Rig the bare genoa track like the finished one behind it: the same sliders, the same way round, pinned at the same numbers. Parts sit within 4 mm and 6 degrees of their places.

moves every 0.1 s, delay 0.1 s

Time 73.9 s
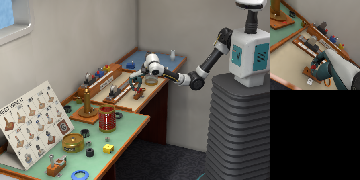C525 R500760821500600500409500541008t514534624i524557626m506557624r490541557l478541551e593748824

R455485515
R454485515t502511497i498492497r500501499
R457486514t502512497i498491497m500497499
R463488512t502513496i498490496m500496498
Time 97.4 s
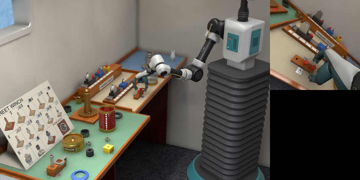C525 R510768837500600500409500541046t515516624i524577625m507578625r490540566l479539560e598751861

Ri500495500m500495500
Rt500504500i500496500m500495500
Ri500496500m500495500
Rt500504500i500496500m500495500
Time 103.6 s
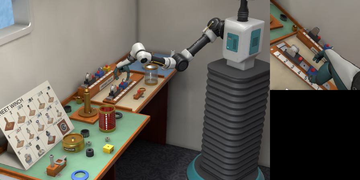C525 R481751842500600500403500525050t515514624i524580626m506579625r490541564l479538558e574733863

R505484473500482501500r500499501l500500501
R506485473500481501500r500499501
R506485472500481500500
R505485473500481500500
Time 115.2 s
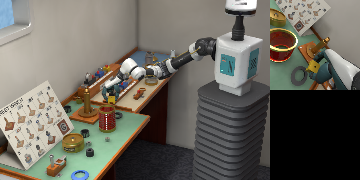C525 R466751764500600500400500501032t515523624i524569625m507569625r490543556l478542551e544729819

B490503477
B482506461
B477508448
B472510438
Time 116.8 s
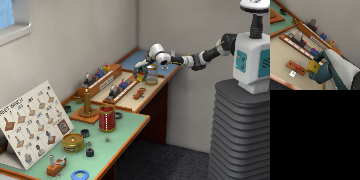C525 R509751838500600500409500542032t515523624i524569625m507569625r490543556l478542551e603730857

hold
hold
hold
R496499514
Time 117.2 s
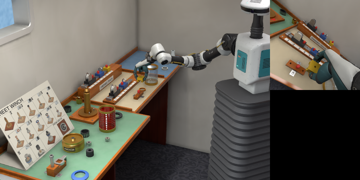C525 R510750839500600500409500542032t515523624i524569625m507569625r490543556l478542551e603730857

R493500530
R490500545499500501500
R488501552
R486500556498500501500
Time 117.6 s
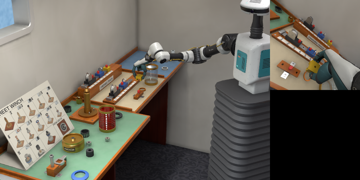C525 R508751849500600500409500542032t515523624i524569625m507569625r490543556l478542551e605719867

R486500556
R486500556499500501500
R486504557
R488515550499500501500
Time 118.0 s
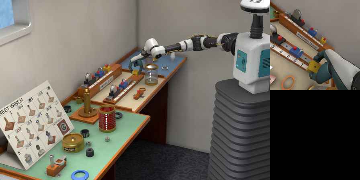C525 R502752871499600498409500541032t515523624i524569625m507569625r490543556l478542551e606703875

R491528540
R496534522
R499531508
R501518499
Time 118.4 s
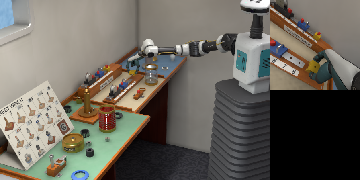C525 R498762888499600496409501541032t515523624i524569625m507569625r490543556l478542551e602713868

hold
Ri498484496m498484495
hold
hold
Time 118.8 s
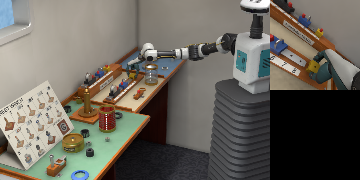C525 R497767889499600497409500541032t515523624i524570625m507570625r490543556l478542551e601717865

hold
hold
R503497500t502530490i499484496m500485495
hold
hold
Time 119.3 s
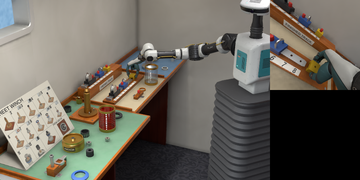C525 R498767889499600497409500541032t515523624i524570626m506570626r490543556l478542551e601717866

Rt503529491i498486496
Rt503528491m499485494
hold
Rt503527492m499486495
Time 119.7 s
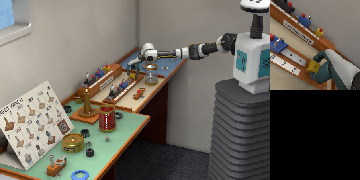C525 R498767889499600497409500541032t514523624i525569626m506570626r490543556l478542551e601716866

R501499499501501500500i498487496
R501500498
R502501497501502501500
Rt504529491i498486496m500486495
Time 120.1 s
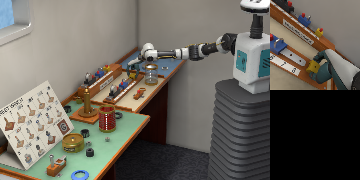C525 R498767889499600497409500542032t514522624i524569625m505570626r490543556l478542551e601717865

R502500498502501501500
R501500497502501501500
R500500496
R499499495501501500500
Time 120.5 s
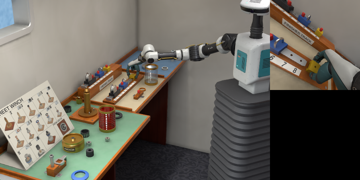C525 R498768888497600499410498544032t514522624i524569625m506570626r490543556l478542551e602718865

R499498494
R499498493
R499498493
R499499494
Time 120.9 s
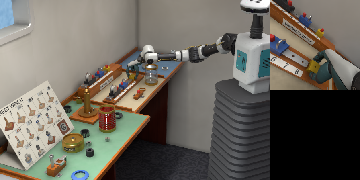C525 R497768886497600500410497544032t514522624i524569625m506570626r490543556l478542551e601720864

R499498494
R499498494
R499499494
R499499494
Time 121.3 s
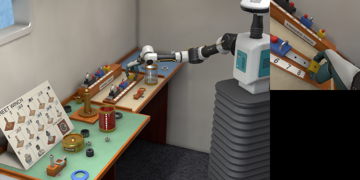C525 R496768884497600500410498544032t514522624i524569625m506570626r490543556l478542551e600721862

R499499494
R499498494
hold
hold
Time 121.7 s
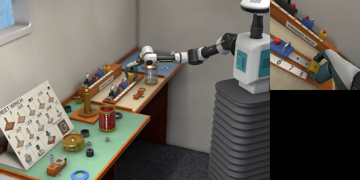C525 R495768882497600500410498544032t514522624i524569625m506570626r490543556l478542551e599722861

hold
R498498491
R494498483
R493499481
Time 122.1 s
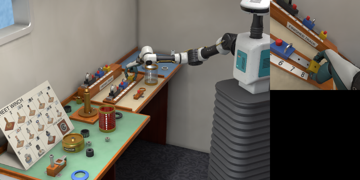C525 R494768880497600500410497544032t514522624i524569625m506570626r490543556l478542551e599723860

R495498486
R498498493
hold
R502499499
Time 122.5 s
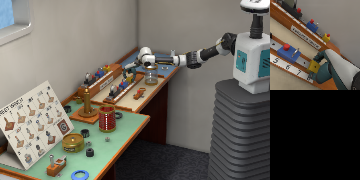C525 R492768876497600500410497544032t514522624i524569625m506570626r490543556l478542551e596726856

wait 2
Rt502515496i499492498m500492497
Rt500499500i500499500m500499500
Rt500498500i500502500m500502500
Rt500496500i500504500m500504500
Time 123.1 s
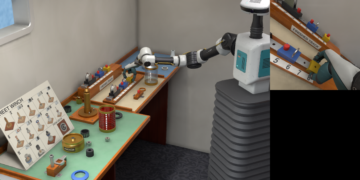C525 R492768876497600500410497544034t514522624i524570625m506570626r490543556l478542551e596726855

Rt501494500i500508500m500508500r500499502l500499501
Rm500506499r500497503l501498505
Rt501498500i500503500m500503499r500498506l500499503
Rr500499504l501498503
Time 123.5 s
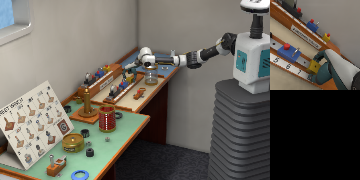C525 R492768876497600500410497544048t515515624i524578626m506578625r490540559l479541554e596726856

R501491499m500499500l501498503
R502479498t500501500r500500502
R504467491i500499500r500500502l500500502
R507461480r500500502l500500502
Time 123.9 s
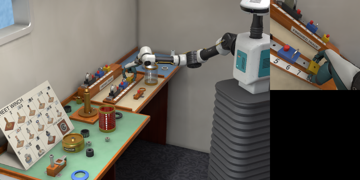C525 R492765876497600500410497544047t515516624i524578626m506577625r490540562l479539557e597725857

R510461469500499500500r500500502
R513464462500499499500r500500502
R514472456
R515482452499499499500
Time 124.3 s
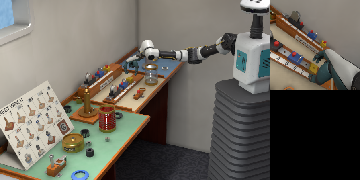C525 R495751865497600501410497544046t515516624i524577626m506577625r490540565l479539559e598721861

R515494450499498499500
R516504450500498498500
R515514452
R514524455
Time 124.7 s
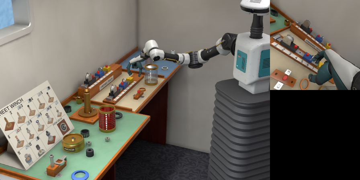C525 R501748846498600500409498542046t515516624i524577626m506577625r490540566l479539559e598728855

R511530462500499499500
R509533470
R507531481
R504527491
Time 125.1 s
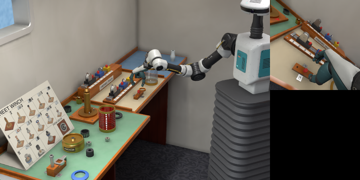C525 R506759831500600500409500541046t515516624i524577626m506577625r490540566l479539559e600742840

R502518498
R501509500
hold
hold
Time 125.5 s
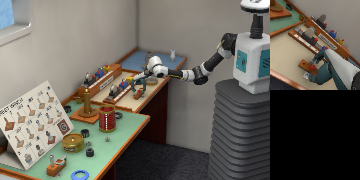C525 R507768829500600500409500541046t515516624i524577626m506577625r490540566l479539559e603745837

hold
Rt500505500i500494500m500495500
hold
Ri500494500m500495500
Rt500503500i500494500m500495500
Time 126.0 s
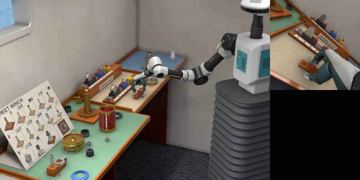C525 R506768829500600500409500541037t515520624i524572626m506573625r490540566l479539559e603745837

Rt500503500i500494500m500495500
R501498499t500503500i500494500m500495500
Rt500504500i500494500m500495500
Rt500504500i500494500m500495500
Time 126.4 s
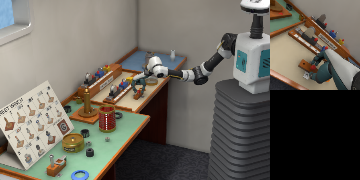C525 R506768829500600500409500541027t515524624i524564626m506567625r490540566l479539559e603745837

Rt500504500i500494500m500495500
Rt500504500i500494500m500495500
Rt500504500m500495500
Rt500504500m500495500
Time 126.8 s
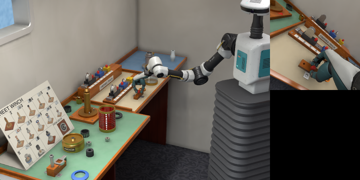C525 R506768829500600500409500541015t515528624i524557626m506560625r490540566l479539559e603745837

Rt500505500
Rt500505500
Rt500503499i499496499m500499499
Rt500508498i498493498m500496498r500501498l500501498
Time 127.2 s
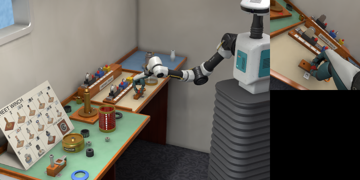C525 R506768829500600500409500541010t515532625i524556626m506557626r490540566l479539559e603745837

Rt501513496i498491497m500493497r500500497l501500497
Rt501509497i499495498m500495498r500500497l501500497
R501492499m500496498r500500497l501501497
R501482499r500500497l500500498
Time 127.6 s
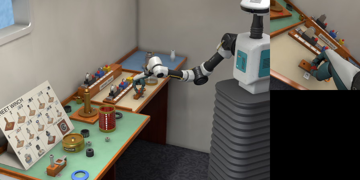C525 R506768829500600500409500541008t515532624i524554626m506556625r490540563l479539556e603745837

R499474505r500500497l500500498
R496473516r500500497l500500498
R492478529
R488484542
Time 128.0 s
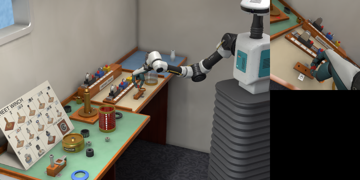C525 R505759833500600500409500541008t515532624i524554625m506556625r490540559l479540553e601742841

R486488550r500501498l500501499
R485489553
R485489552t502510497i499495498l500501499
R485489552t502511497i498494498m500495498r499501499l500501499
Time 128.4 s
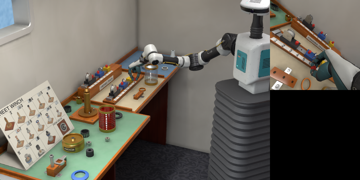C525 R498755855500600500409500541008t515532624i524554625m506556625r491541557l479541552e599726857

R486489550t502513496m499494497
R487490546r499502499
R490495536i499493497
R494503522
